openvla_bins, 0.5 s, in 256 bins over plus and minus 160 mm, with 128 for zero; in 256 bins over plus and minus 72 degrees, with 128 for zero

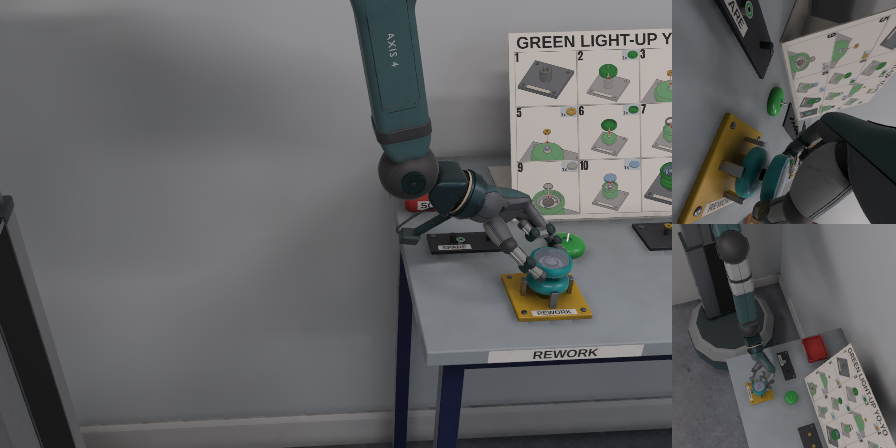R 286 47 971, 64 76 -10, 61 -43 66, 35, tips 16 12 125, 15 79 126, 7 45 63. Camera 627, -2 -85 -53

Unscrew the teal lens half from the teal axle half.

130 128 127 154 132 160 117 128 121 128 128 137 128 128 126 134
